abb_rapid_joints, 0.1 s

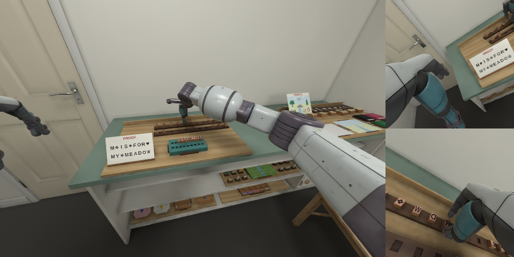R joints 117 32 -76 75 47 -71 55, 1005 -171 862, 8 -1 -100, 98 -16 8, 13, tips 21 34 153, 23 82 155, 9 54 93. L joints 103 69 -36 126 73 -97 47, 636 333 1045, 0 0 -100, -100 0 0, 119, tips 22 14 152, 30 -130 154, 6 -130 154. Torso joints 281. Base. Head -16 31. Camera 264 -24 1253, 82 -23 -52, -27 -96 0
T_ROB_R: MoveAbsJ [116.7,32.1,-75.7,75.4,46.8,-70.9,54.6], vmax, fine, tool0;
T_ROB_R: g_MoveTo 13.4;
T_ROB_R: Set_thumb [21.3,34.4,153.0];
T_ROB_R: Set_index [22.8,82.2,154.9];
T_ROB_R: Set_middle [8.6,54.2,93.3];
T_ROB_L: MoveAbsJ [102.7,69.2,-36.3,126.4,72.5,-96.7,46.8], vmax, fine, tool0;
T_ROB_L: g_MoveTo 119.0;
T_ROB_L: Set_thumb [21.5,13.7,151.9];
T_ROB_L: Set_index [29.9,-129.7,153.6];
T_ROB_L: Set_middle [5.8,-130.1,154.5];
Set_torso [280.6];
Set_base [0.0,0.0,0.0];
Set_head [-15.6,31.3];

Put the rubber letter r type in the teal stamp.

T_ROB_R: MoveAbsJ [116.1,32.2,-75.7,75.6,46.1,-70.3,55.0], vmax, fine, tool0;
T_ROB_R: g_MoveTo 13.6;
T_ROB_R: Set_index [22.7,82.0,154.9];
T_ROB_R: Set_middle [8.6,54.1,93.3];
Set_base [0.1,0.0,0.0];
Set_head [-15.5,31.3];
